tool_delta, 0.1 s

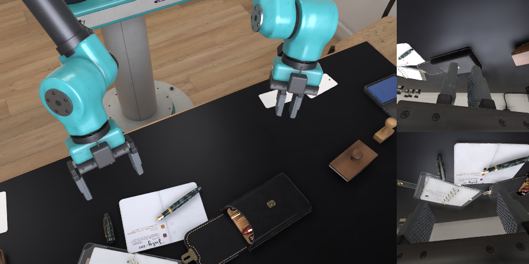R -166 639 359, 22 91 -35, 86 -1 51, 94. L 187 631 523, -12 92 -37, 99 7 -14, 18. Camera 774, 0 81 59, 100 0 0

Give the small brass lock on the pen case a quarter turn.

R506491496500502500500 L454498534504491514500
